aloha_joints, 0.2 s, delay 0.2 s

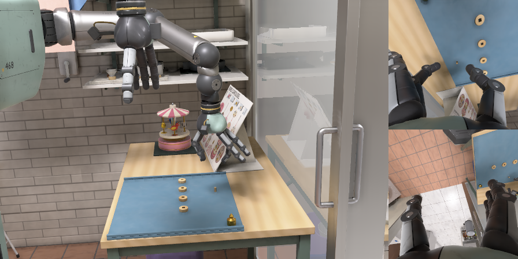R joints 138 30 -120 113 -72 37 78, 473 -150 444, 0 0 -100, 0 100 0, 126, tips 0 -75 145, 23 74 147, 0 74 147, -23 74 147. L joints 92 30 -111 80 -71 2 127, 595 225 158, 2 4 -100, -97 23 -1, 51, tips 0 35 145, 23 -99 132, 0 -33 146, -23 -102 129. Torso joints 872. Base. Camera 703 -995 591, -13 95 -27, 99 12 -4
[1.598, 0.527, -1.944, 1.399, -1.242, 0.040, 2.221, 0.40, 0.000, 0.035, 0.145, 0.023, -0.099, 0.132, 0.000, -0.033, 0.146, -0.023, -0.102, 0.129, 2.416, 0.524, -2.087, 1.966, -1.253, 0.637, 1.353, 1.00, 0.000, -0.075, 0.145, 0.023, 0.074, 0.147, 0.000, 0.074, 0.147, -0.023, 0.074, 0.147, 0.872, 0.000, 0.000, 0.000]

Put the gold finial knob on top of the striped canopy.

[1.552, 0.434, -1.918, 1.290, -1.237, 0.046, 2.295, 0.41, 0.000, 0.035, 0.145, 0.023, -0.102, 0.129, 0.000, -0.033, 0.146, -0.023, -0.102, 0.129, 2.416, 0.524, -2.088, 1.965, -1.253, 0.637, 1.353, 1.00, 0.000, -0.075, 0.145, 0.023, 0.074, 0.147, 0.000, 0.074, 0.147, -0.023, 0.074, 0.147, 0.872, 0.000, 0.000, 0.000]
